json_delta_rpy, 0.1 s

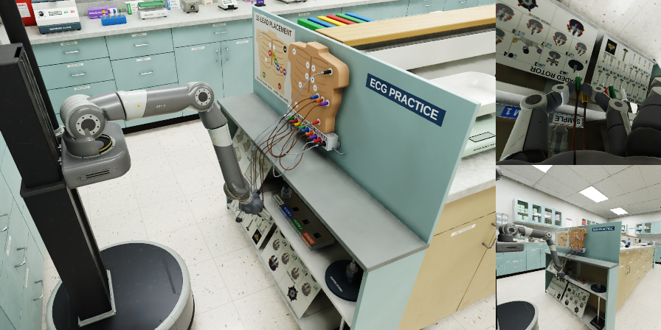R 672 -8 440, 49 16 -86, -39 92 -5, 8, tips 0 -17 176, 30 124 157, 0 14 178, -30 124 157. Base. Camera 135 -1157 1580, 32 77 -56, 92 -39 -2

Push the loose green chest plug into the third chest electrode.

{"arm": {"grip": 0.00, "thumb": {"thumb_x": 0.0, "thumb_y": 6.9, "thumb_z": -3.7}, "index": {"index_x": 0.0, "index_y": -1.8, "index_z": 1.2}, "middle": {"middle_x": 0.0, "middle_y": -8.8, "middle_z": -7.0}, "ring": {"ring_x": 0.0, "ring_y": -1.8, "ring_z": 1.2}}}
